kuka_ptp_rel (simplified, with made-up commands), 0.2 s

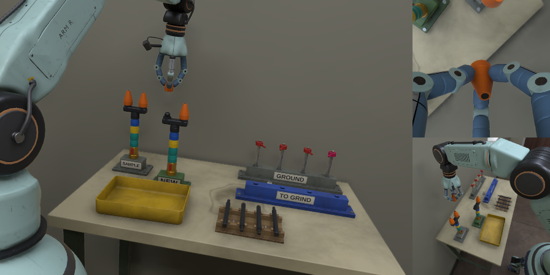R joints 15 32 63 7 76 -29, 593 -136 301, 9 6 -99, 97 21 10, 18, tips 0 -16 145, 15 9 146, -15 8 146. Torso joints 304. Base. Camera -429 -356 469, 95 8 -31, 11 -99 10

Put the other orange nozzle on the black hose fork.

PTP_REL {A1 2.24, A2 -6.81, A3 8.92, A4 0.62, A5 -1.60, A6 -5.85}
GRIP(13.8)
